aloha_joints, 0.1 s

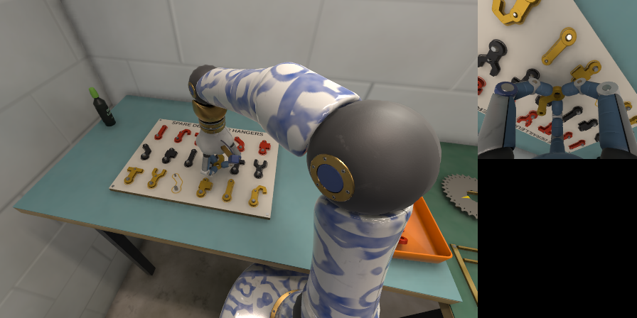R joints -21 10 11 101 -2 70 -60, 412 208 1041, 0 0 -100, -5 100 0, 17, tips 0 -17 131, 14 8 131, -15 8 131. Torso joints 486. Base. Camera 19 151 1509, 67 0 -74, -1 -100 0
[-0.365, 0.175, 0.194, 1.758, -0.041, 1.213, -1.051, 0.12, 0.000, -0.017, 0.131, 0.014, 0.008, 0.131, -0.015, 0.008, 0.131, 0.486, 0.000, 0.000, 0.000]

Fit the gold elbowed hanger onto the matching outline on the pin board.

[-0.459, 0.225, 0.266, 1.705, -0.062, 1.216, -1.017, 0.02, 0.000, -0.008, 0.125, 0.002, 0.002, 0.124, -0.003, 0.001, 0.122, 0.486, 0.000, 0.000, 0.000]
